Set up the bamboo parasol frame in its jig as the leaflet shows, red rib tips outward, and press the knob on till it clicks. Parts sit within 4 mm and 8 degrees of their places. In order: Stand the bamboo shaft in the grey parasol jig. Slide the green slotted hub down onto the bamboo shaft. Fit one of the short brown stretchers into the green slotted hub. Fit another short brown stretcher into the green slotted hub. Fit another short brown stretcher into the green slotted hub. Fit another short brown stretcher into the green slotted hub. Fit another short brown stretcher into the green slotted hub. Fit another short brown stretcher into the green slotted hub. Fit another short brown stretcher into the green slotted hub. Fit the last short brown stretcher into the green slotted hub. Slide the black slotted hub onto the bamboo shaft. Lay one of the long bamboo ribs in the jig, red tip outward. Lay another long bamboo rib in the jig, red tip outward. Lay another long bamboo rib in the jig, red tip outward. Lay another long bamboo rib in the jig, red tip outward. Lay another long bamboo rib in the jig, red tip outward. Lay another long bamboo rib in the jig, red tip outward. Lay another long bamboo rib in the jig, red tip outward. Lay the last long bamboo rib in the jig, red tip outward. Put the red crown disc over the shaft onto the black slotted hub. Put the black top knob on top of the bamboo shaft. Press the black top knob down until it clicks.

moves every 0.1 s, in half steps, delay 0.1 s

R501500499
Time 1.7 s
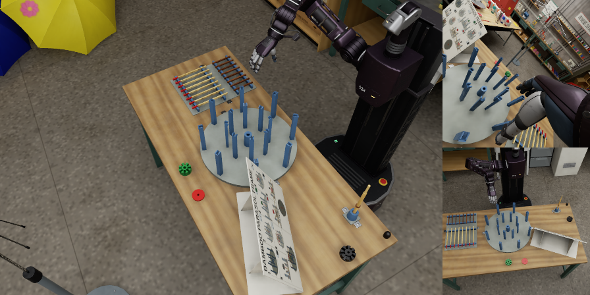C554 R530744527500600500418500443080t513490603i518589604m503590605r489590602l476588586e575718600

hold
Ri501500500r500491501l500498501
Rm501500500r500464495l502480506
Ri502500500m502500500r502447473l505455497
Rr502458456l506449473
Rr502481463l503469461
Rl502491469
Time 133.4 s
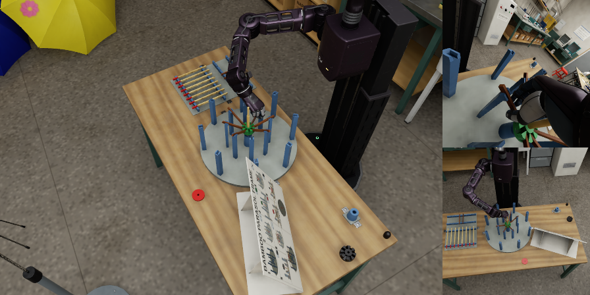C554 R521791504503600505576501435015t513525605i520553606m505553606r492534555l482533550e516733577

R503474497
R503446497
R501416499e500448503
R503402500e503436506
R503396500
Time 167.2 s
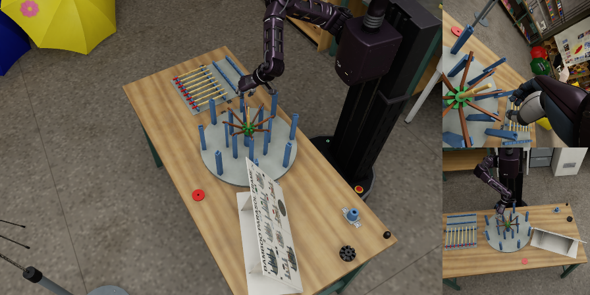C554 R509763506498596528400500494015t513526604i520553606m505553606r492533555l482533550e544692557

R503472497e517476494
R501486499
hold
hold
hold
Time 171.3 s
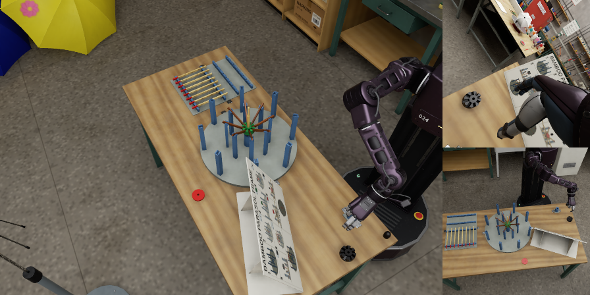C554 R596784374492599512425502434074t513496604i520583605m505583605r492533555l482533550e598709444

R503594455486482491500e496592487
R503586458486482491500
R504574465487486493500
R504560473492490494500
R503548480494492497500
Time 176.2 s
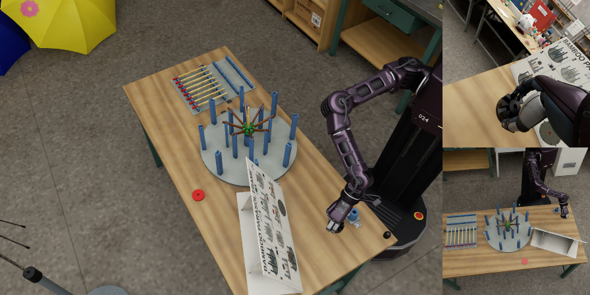C554 R584802382500600499427500431046t513509604i520568605m505569605r492535547l482535543e585730459

R443432588501514501500e474450593
R443432590503516500500e481454592
R443434588501516499500e487462595
R443434588501516499500e493470595
R443434588500516500500e498474595
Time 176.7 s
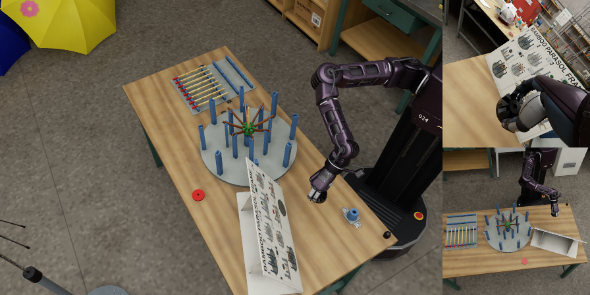C554 R570786404500600500419500441046t513509604i520568605m505569605r491535547l482535543e579720482

R443434588501514501500e504478592
R443434588501514501500e510480589
R443434588503516500500
R442436589501516499500
R442442589500516500500
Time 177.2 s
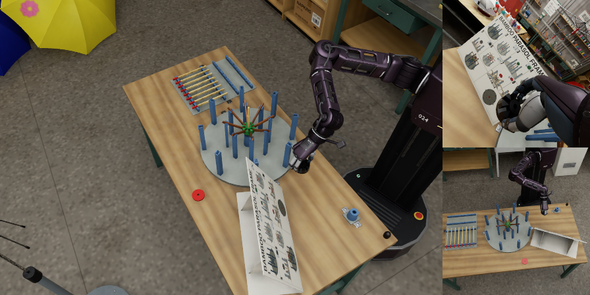C554 R555770426500600500412500452046t513509604i520568605m505569605r491535547l482535543e580714505

R439456592500516500500
R436466595501518501500
R435478599501518501500e521512561
R433488600501518501500
R433492600500518500500
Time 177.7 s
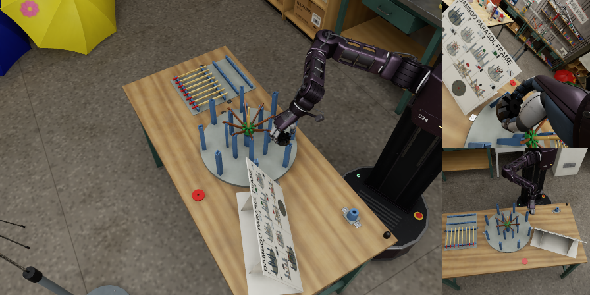C554 R539759450500600500406500465046t513509604i520568605m505569605r491535547l482535543e584717522

R433492600500518500500
R435492602501518501500
R435492602501518501500
R440492590501516501500
R446494582501514501500
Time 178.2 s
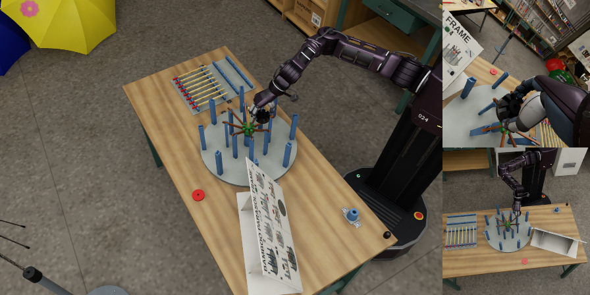C554 R522758475500600499402500480046t513509604i520568605m505569605r491535547l482535543e589722532

R457502565501510501500
R469508548500506500500
R482512527
R491514511500500500500
R499510501
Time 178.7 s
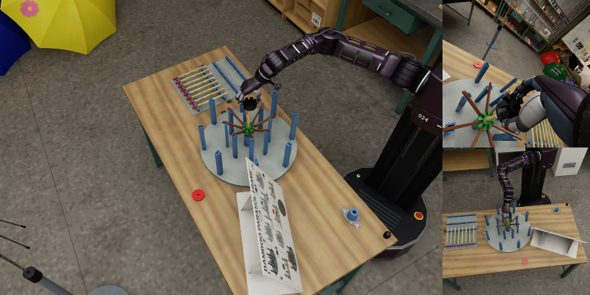C554 R512759490501600499401501487046t513509604i520568605m505569605r491535547l482535543e589723534

hold
hold
hold
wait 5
R501506501500498500500
R500512503499498501500
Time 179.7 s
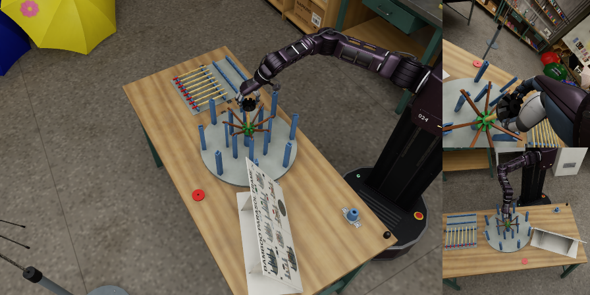C554 R511760491501600499401500487046t513509604i520568605m505569605r491535547l482535543e589724534

R500516503
R500514500
R501510499
R503508497
hold
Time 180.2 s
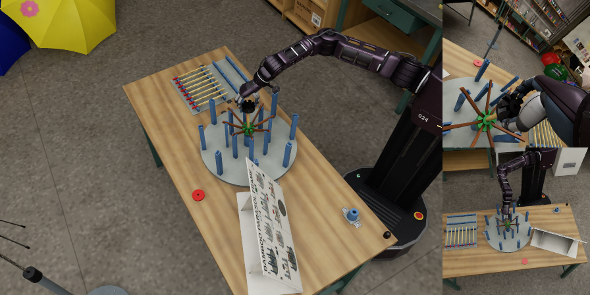C554 R511764491500600499401500486046t513509604i520568605m505569605r491535547l482535543e590725534

hold
Rt500518498m500491499r500501500
hold
hold
R501508499
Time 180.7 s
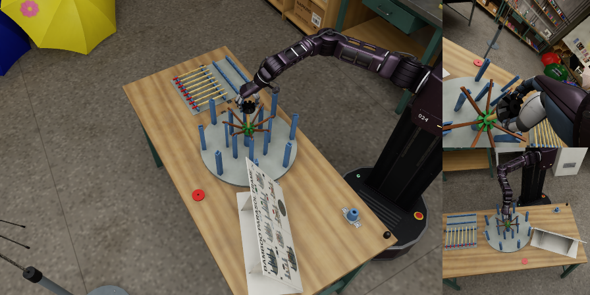C554 R511764491500600499401500486046t512509604i520568605m505568605r491536547l482535543e590725534

R501518499
R503524500
R503524500
R503524500
R501524499
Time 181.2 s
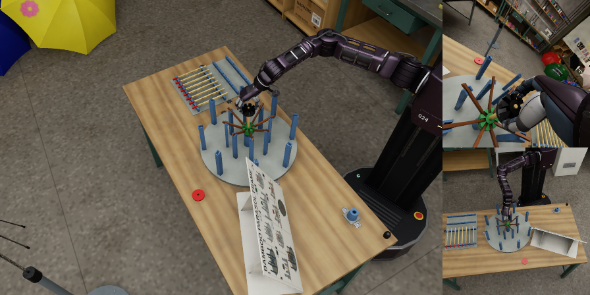C554 R511769491500600499401500486046t512509604i520568605m505568605r491536547l482535543e590726534

R501522499
R501520499t502519497i500490499
R501514499
R501508499
hold
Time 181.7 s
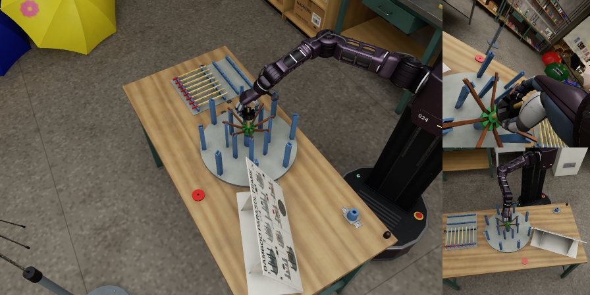C554 R511774491500600499401500486046t512509604i521568605m505568605r491536547l482535543e590727534

hold
R503500500
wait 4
R501502499
hold
hold
Rt502514499i499492500m499494499
Rt501505500i500497500m500498500
Rt500499500i500501500m500501500
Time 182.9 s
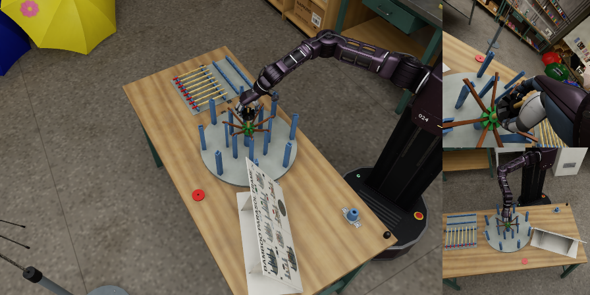C554 R511775491500600499401500486047t513509604i521568606m505569605r491536547l482535543e589727534

Rt500497500i500503500m500503500
Rt500496500i500505500m500505500
Rt500493500i499509500m500509500r500498502l500500501
Rt500495500i499506500m500506500r500498505l500499504
Rr500498505
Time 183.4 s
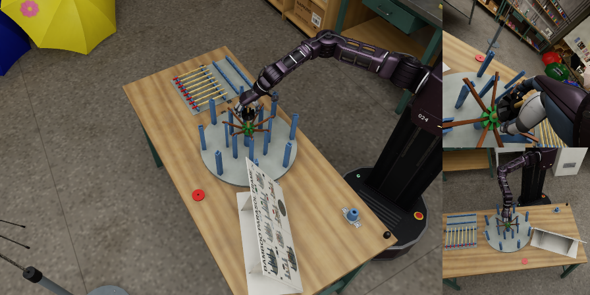C554 R511775491500600499401500486061t512502605i521576606m505576606r491535548l482535544e589727534

Rr500500502l500499502
Rr500500502l500500501
Rl500500501
Rt500501500
Rr500500502l501500501
Rl501500501
R503488500r500500502l500500501
R503468500l500500501
R501448499e503482497
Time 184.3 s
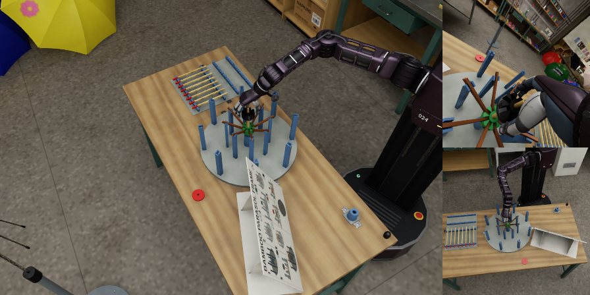C554 R511775491500600499401500486063t512501604i520577606m505578606r492534555l482533549e590727534

R503434497
R503432497l500500501
R503444500
R501458499
R501472499l501499500
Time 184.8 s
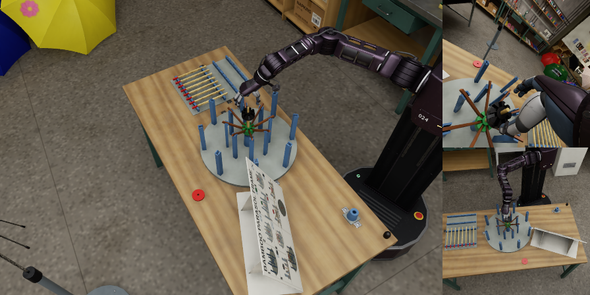C554 R511761491500600499401500486063t512501604i520577606m505578606r492534555l482533550e590723534

R501484499
hold
hold
R504498499
hold
hold
R501498499
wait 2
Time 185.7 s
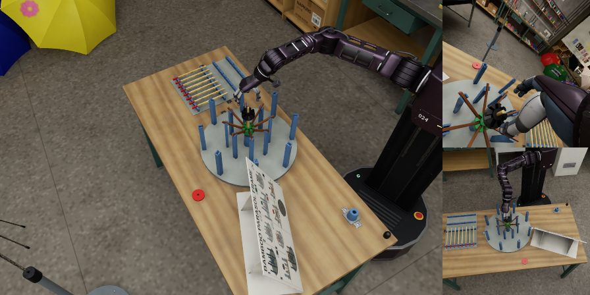C554 R511757491500600499401500486063t512501604i520577606m505578606r492534555l482532550e589722534

hold
B500496499
B501490497
B502482494
B503475491
B504468489
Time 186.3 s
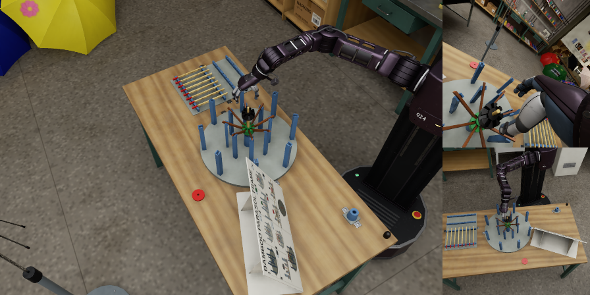C554 R509756495500600499401500487063t512501604i520577606m505578606r492534555l482532550e587722537

B504462487
B504457485
B505452483
B505447482
B506443481
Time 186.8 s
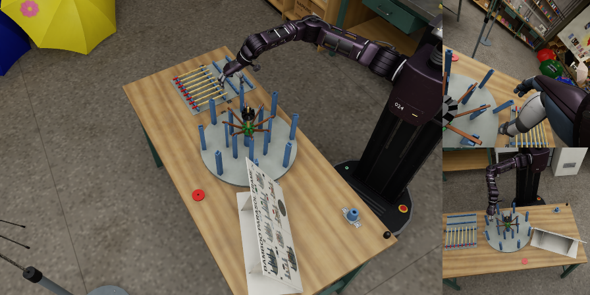C554 R494757517500600499400500492063t512501604i520577606m505578606r492534555l482532550e574722555

B506441480
B506439479
B506438479
B506439479
B505440480
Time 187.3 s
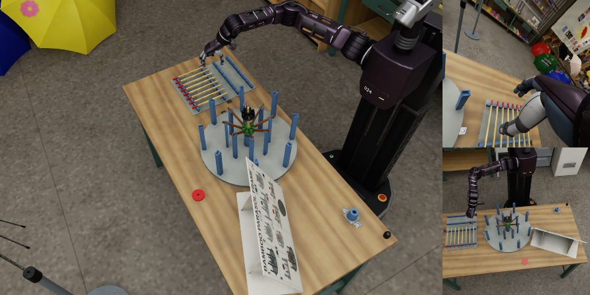C554 R473757552500600499400500499063t512501604i520577606m505578606r492534555l482532550e557722583

B505442480
B505445481
B505449482
B505455485
B505459486
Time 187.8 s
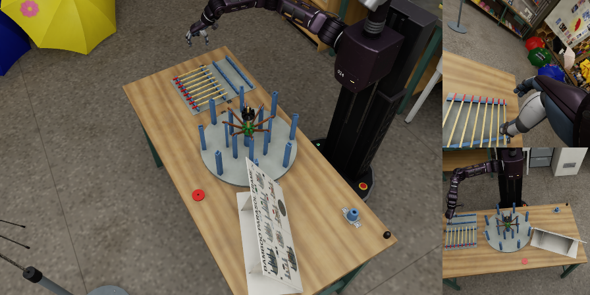C554 R457757586500600499400500506063t512501604i520577606m505578606r492534555l482532550e542722612

B504466488
B503472490
B502479493
B501486496
hold
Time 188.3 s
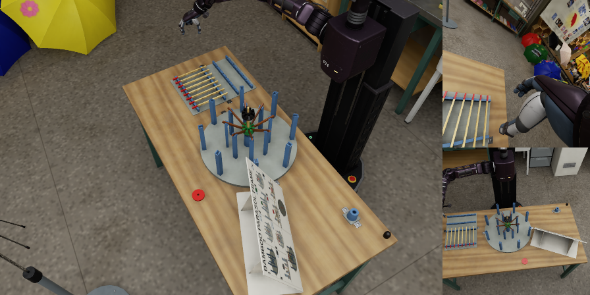C554 R448757606500600499400500510063t512501604i520577606m505578606r492534555l482532550e535722629

hold
hold
hold
hold
hold
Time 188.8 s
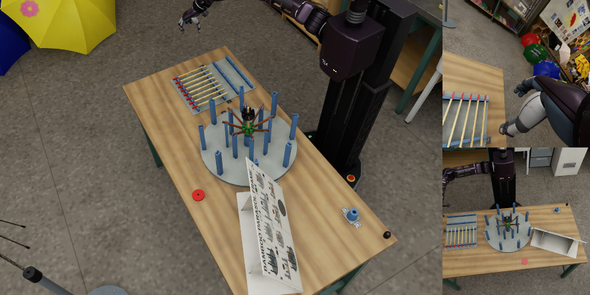C554 R448756607500600499401500510063t512501604i520577606m505578606r492534555l482532550e534722630

hold
hold
R501474499
R501460499500502500500t500506500i500495500m500495500
R499486499497514503500t500512500i500489500m500488500
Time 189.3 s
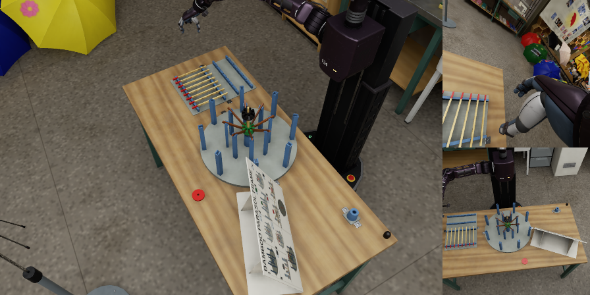C554 R448756608500600499401500510063t512501604i520577606m505578606r492534555l482532550e534722630

R494534500493528504500t500512500i500490500m500488500
R492572503492536506500t500511500i500489500m500488500
R490584501492538506500t500510500i500488500m500487500
R492588500490538507500t500510500i500487500m500489500
R492588500490538507500t500509500i500493500
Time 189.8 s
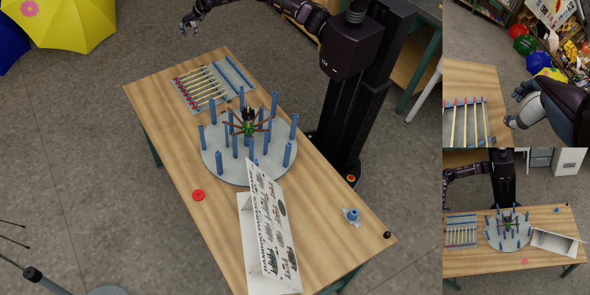C554 R446764608496600494405498532031t513517605i520561606m505560606r492534555l482532550e533724629

R493588501490538507500t500503500i500496500
R492588503492540506500i500498499m500498499
R492588500492540506500t500505499i499496499m500496499r500500499
R492588500491540508500t500502500i500500499m500500499r500501500
R492588500491540508500i500501500m500501500r500500501
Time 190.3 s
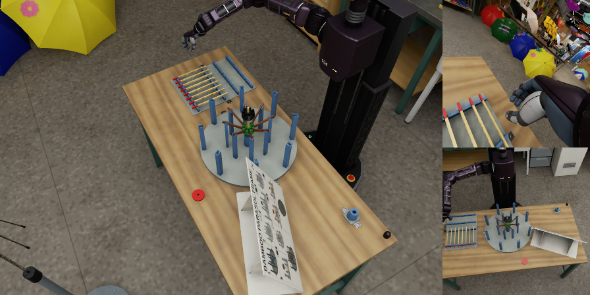C554 R443786608488599489421497561015t513524604i520552605m505552605r492534555l482532550e529727624

R492586500490538507500r500500501
R492578500492536506500
R494570500493532504500
R496558501496524504500
R497550500496518504500e485524465
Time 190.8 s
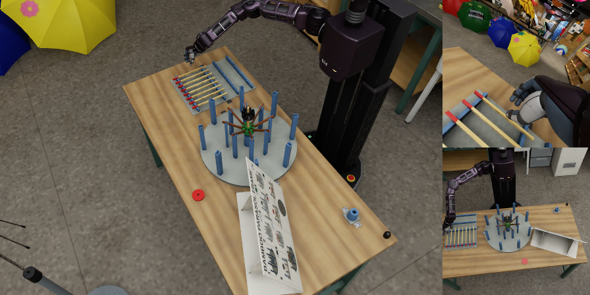C554 R440807609479597487444499583015t513526605i520553605m505553605r492534556l482532550e521735614

R500534500497510503500
R501522499
R503510500500502500500
hold
hold
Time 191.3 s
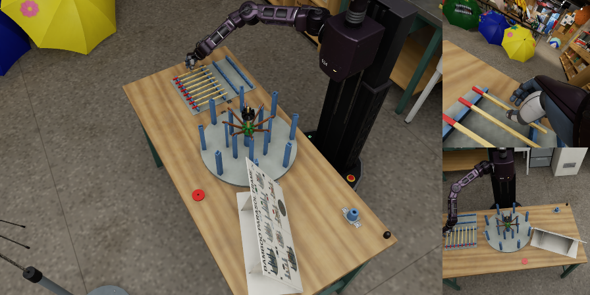C554 R439815609476596486451500587015t513526605i520553605m505553605r492534556l482532550e519739609

hold
R501498499
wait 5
R504496499
hold
R503496500
hold
hold
hold
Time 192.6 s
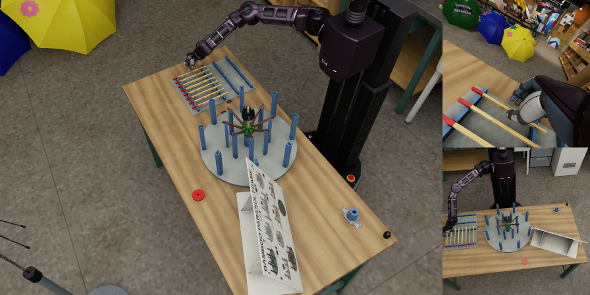C554 R439815609476596487452500587015t513526605i520553605m505553605r492534556l482532550e519739609

R499514504
R497530508
R496538510500502500500
R497534506
R500522503
R503512500
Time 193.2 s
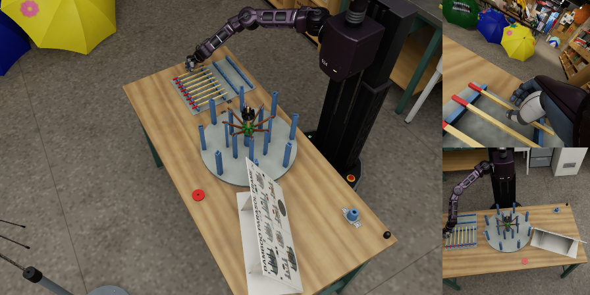C554 R438822611476596487452501588015t513526605i520553605m505553605r492534556l482532550e518744605

R503504500
hold
hold
Rt500506500i500496500m500496500
hold
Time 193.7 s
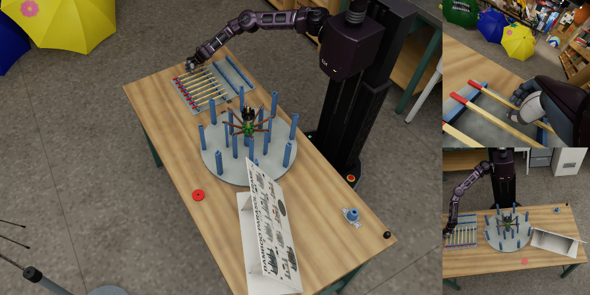C554 R438824611476596487452500588014t513526605i520553605m505553605r492534556l482532550e518746603

Rt500506500i500496500m500495500
Rt500505500i500495500m500495500
Rt500505500m500495500
Rt500501500i500495500m500500499
R503500497t501506498i499499499m500498499r500500499
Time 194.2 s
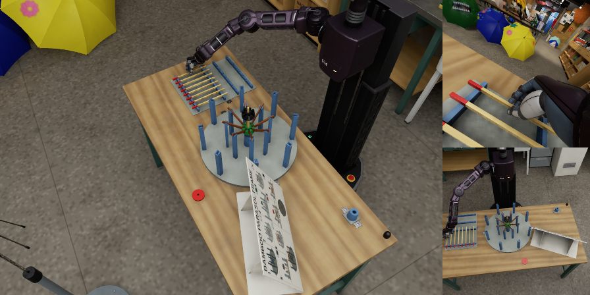C554 R438824611476596487452500588003t512531606i520547606m505547606r492534556l482532550e518746604

Rt501507497i499499499r500500498l500501498
Rr500500497l500500498
Ri500498499m500497499l500500498
Rt500505499i500497499r500500498l500500498
R503498500
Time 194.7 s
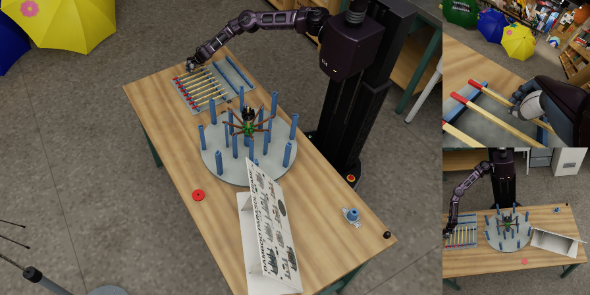C554 R438824611476596487452500588002t513533604i520548605m506548606r492534553l482533548e518746603

hold
Rr500501499l500501499
hold
hold
R503476497
R507452493501498501500
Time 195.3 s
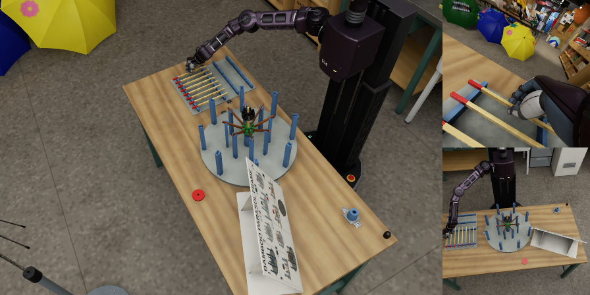C554 R438824611476596487452500588003t513532605i520548605m506548606r492535551l482534546e518746603

R523436472503488500500
R540432449503478497500
R551432427503470497500
R557436418503466497500
R560438412503464497500
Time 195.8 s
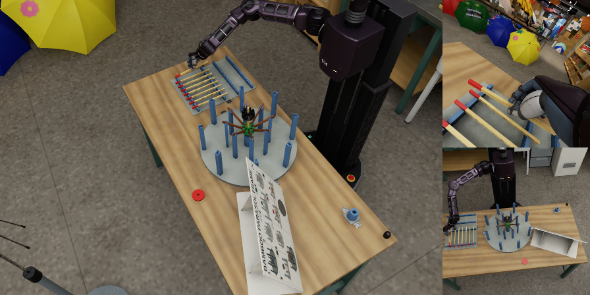C554 R444810602478597486442499581003t513532605i520548605m506548606r492535551l482534546e522735615

R560440415504464496500
R558440414504466496500
R560440412504464496500
R558440414504464496500
R560442415504464496500e503480503
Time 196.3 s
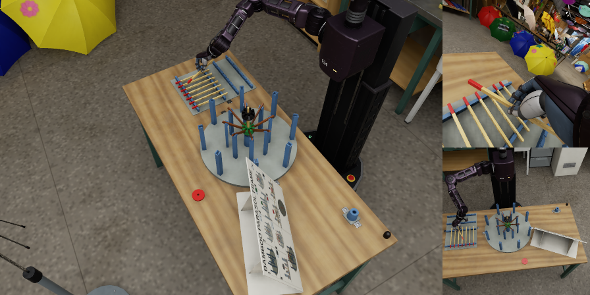C554 R459795581485598484420498561003t513532605i520548605m506548606r492535551l482534546e527730622

R560442412503464494500e499474496
R560440412503464494500e492474486
R560440412504464496500e490474484
R560440412504464496500
R560444412504464496500
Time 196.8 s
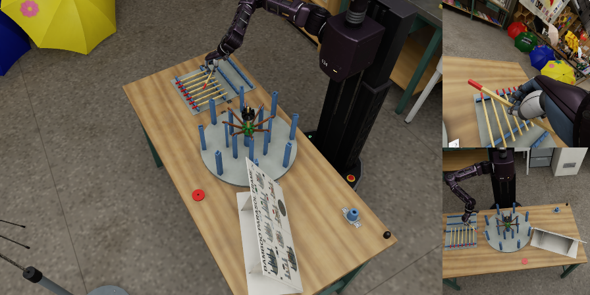C554 R473780560493598484406499534003t513532605i520548605m506548606r492535551l482534546e526724621

R561446411506464497500e480458460
R561446411504464499500e482446453
R562446410504464499500e485436448
R562446410504464499500e487436445
R562448410506464500500e492430438
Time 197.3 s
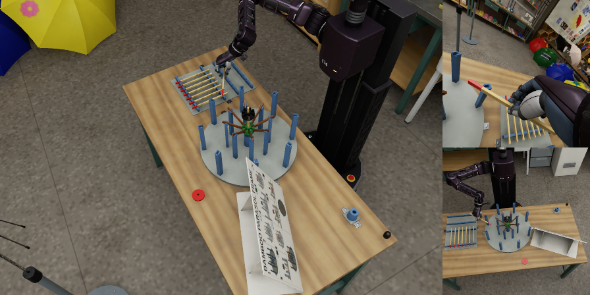C554 R488767539499599487400499504003t513532605i520548605m506548606r492535551l482534546e521713611

R562448410506462500500e497430435
R564452411506462500500e499440434
R565464407504462501500t501505498m499497498e496456431
R567482405504462501500e493470422
R567504403504460501500e492482415
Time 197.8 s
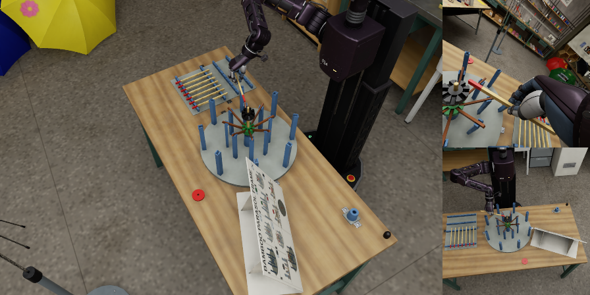C554 R503755517501600492404499473003t513532605i520548605m505548606r492535551l482534546e520698593

R565518404504460501500e493492411
R568528404504460501500e495500407
R568528404503462503500e499504405
R567528405503462503500e500512407
R567530408503462503500e502524408
